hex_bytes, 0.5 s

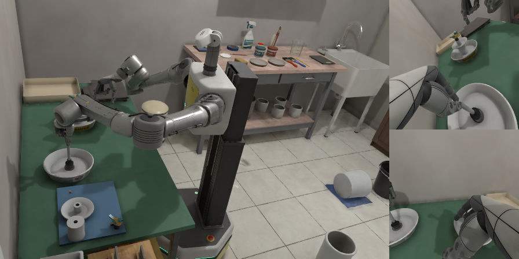R -342 787 1439, -6 87 -48, -99 -1 12, 46, tips 12 8 134, 16 93 135, 7 47 80, -11 43 71. L -425 848 1142, 0 100 0, 53 0 -85, 0, tips 17 -42 134, 17 -59 136, 7 -47 80, -11 -43 71. Base. Camera 1008, 8 53 85, 99 -15 0

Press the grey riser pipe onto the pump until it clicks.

8008008008008008008ED8008008008008008008008008008008008007FD800847800800800FFF80878E7DD81F8837D48048037CE8007FE7DA800800800
